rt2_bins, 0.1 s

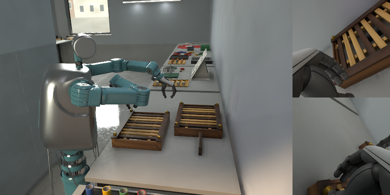R 410 118 94, 1 -1 -100, 96 27 1, 26, tips 16 27 124, 24 67 126, 6 68 125. L 661 98 139, 1 1 -100, -97 26 0, 27, tips 15 -26 124, 24 -68 125, 6 -68 125. Base. Camera 49 -1386 686, 28 90 -33, 95 -30 -4

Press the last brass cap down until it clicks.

0 126 127 124 128 128 128 186 128 128 128 128 128 128 128 128 128 128 128 128 128 128 128 186 128 128 128 128 128 128 128 128 128 128 128 128
